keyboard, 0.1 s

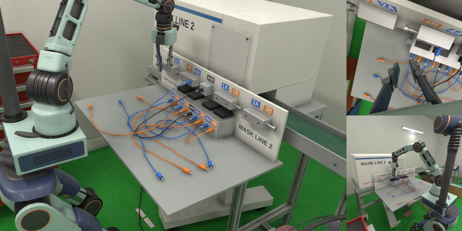R -16 505 1373, 4 100 9, 92 0 -38, 30. Base. Camera 696, 2 48 88, 100 -5 0

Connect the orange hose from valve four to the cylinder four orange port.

> a12 f1 w6 q4
